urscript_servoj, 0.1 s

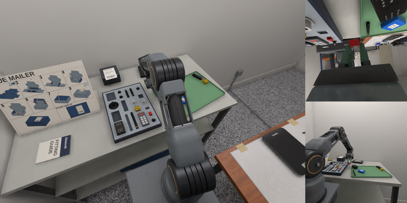R joints 6 49 74 -14 98 -16, 496 -92 100, -66 -16 -73, 23 -97 1, 21. Torso joints 469. Base. Head -21 50. Camera 12 139 672, 60 -23 -77, -36 -93 0
servoj([0.1089, 0.8595, 1.2836, -0.2367, 1.7103, -0.2860])
rq_move(199)
set_torso([0.469])
set_base([0.000, 0.000, 0.0000])
set_head([-0.3719, 0.8777])

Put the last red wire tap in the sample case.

servoj([0.0584, 0.8220, 1.3731, -0.0985, 1.6965, -0.1144])
rq_move(254)
set_base([0.000, 0.000, -0.0004])
